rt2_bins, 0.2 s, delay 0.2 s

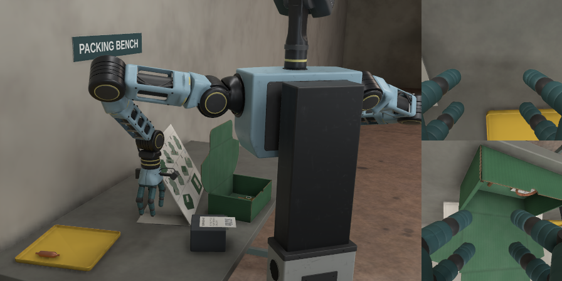R 454 -206 972, 16 72 -67, -97 24 2, 35, tips 19 -26 131, 19 26 131, -19 25 131, -19 -25 131. L 252 373 900, 0 0 -100, -86 50 0, 57, tips 19 37 131, 19 -37 131, -19 -36 131, -19 37 131. Base. Camera -1135 599 1493, 92 -28 -26, -29 -96 2

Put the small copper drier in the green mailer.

0 128 128 128 128 128 128 175 128 128 128 128 128 128 128 128 128 128 128 128 124 167 128 129 127 130 124 128 128 128 128 128 128 128 128 128 128 128 128 128 128 128
